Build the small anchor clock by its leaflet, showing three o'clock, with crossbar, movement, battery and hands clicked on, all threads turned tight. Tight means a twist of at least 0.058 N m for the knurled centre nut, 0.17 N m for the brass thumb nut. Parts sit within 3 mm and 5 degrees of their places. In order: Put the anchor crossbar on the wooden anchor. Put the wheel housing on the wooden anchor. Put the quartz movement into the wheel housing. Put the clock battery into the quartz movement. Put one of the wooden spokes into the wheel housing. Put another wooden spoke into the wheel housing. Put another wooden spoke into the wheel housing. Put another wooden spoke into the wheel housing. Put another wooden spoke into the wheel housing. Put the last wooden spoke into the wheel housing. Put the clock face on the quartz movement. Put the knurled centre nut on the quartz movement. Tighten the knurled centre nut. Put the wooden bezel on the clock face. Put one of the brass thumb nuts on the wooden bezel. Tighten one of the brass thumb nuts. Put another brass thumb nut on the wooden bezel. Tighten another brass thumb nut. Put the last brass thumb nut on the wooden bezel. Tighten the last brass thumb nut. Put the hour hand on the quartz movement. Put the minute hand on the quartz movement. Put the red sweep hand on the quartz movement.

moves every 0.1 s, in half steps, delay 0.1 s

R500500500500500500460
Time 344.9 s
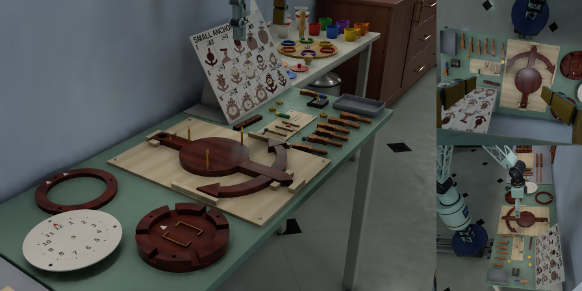C528 R528582564500600500440500420176e585423492

R500504506500500500460
R498510516500500500460
R496520535500490500460
R491530552500474500460
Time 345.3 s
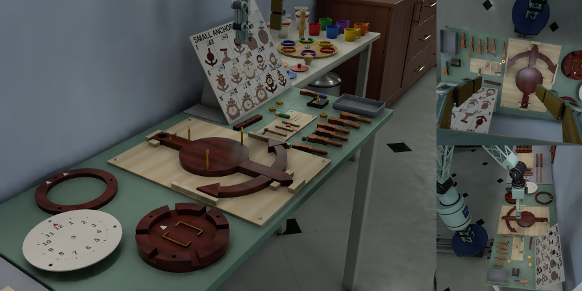C528 R528584566500600500441500419146e585424493

R491536563500454500460
R492534561502436501460
R492530555502426501460
R492532555502422501460
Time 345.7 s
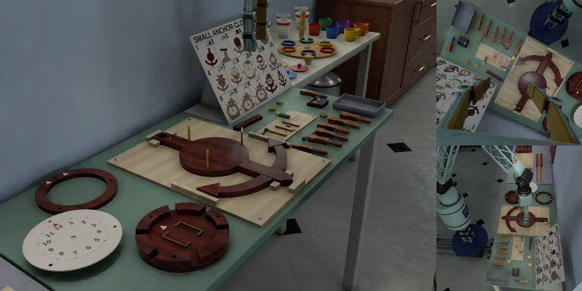C528 R526591579500600499476499403104e580431504

R493534557504422501460
R494532555503422503460
R493532553503422503464
R492536555504424501500
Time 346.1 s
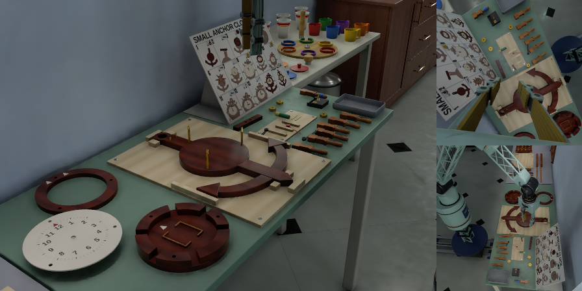C528 R525598591500600499536499407047e577439514

R493538553504432501500
R494542545504454501500
R496542533504476501500
R496534516504490501500
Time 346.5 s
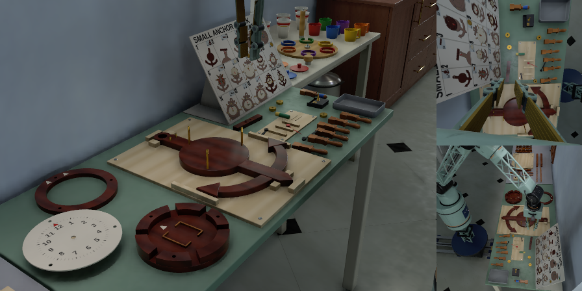C528 R523607601500600499572499430032e574448524

R499520504
R501508498
R501502498
hold
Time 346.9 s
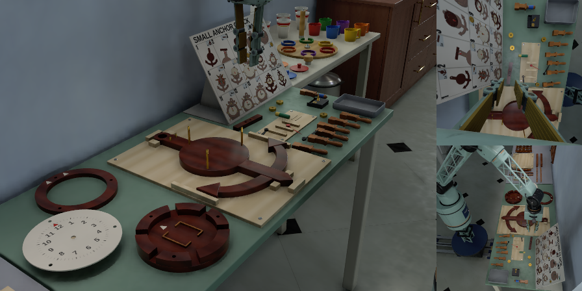C528 R523611603500600500574500432032e573451526

hold
R500502500
R500510500e500510500
R500522500e500524500
R500536500e500538500
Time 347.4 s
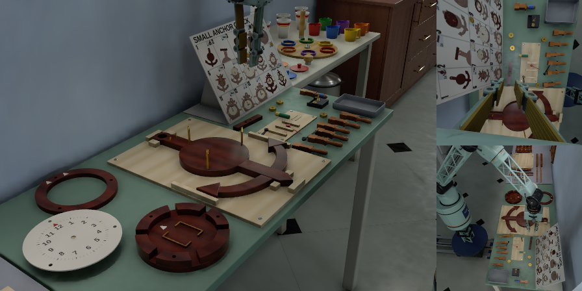C528 R523612603500600500574500432032e573452526

R500548500e497546501
R498556499e496550505
R498550499e497546503
R500540500e500540500
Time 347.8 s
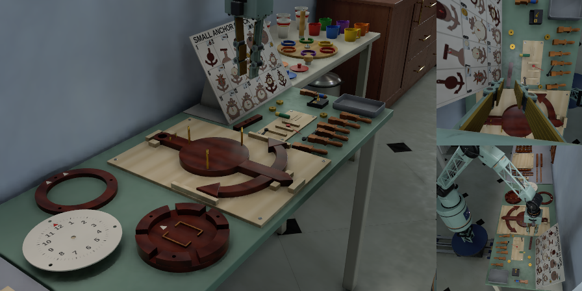C528 R523622603500600500573500432032e572461527

R500536500e501538498
R500540500e501540498
R500542500e500542500
R500540500e500542500
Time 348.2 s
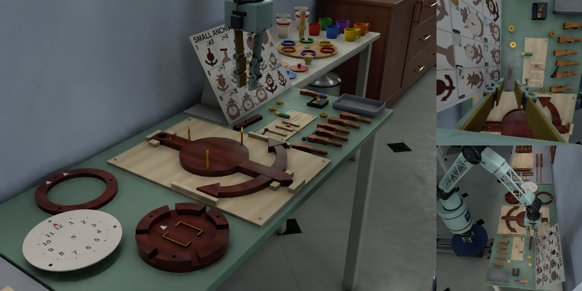C528 R523631602500600500573500432032e572470527

R500542500e500542500
R500542500e500542500
R500534500e501538498
R500520500e504528495
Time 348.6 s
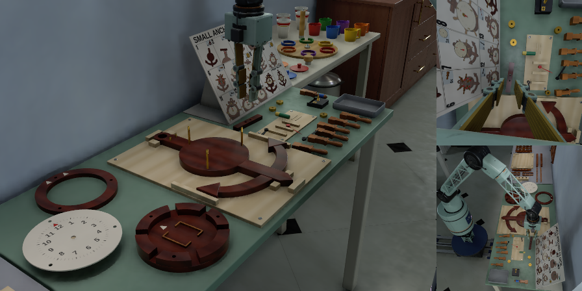C528 R523640602500600500573500432032e572479527

hold
R500502500
hold
hold
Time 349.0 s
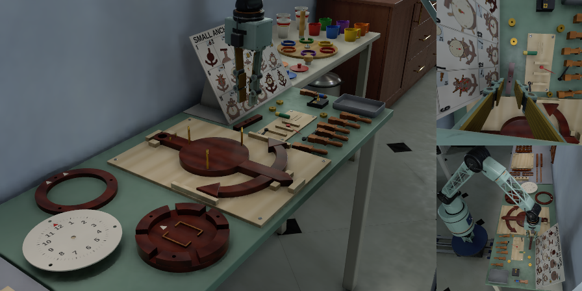C528 R523642603500600500573500432032e573483526

hold
R503512499
R504524500
R504542501
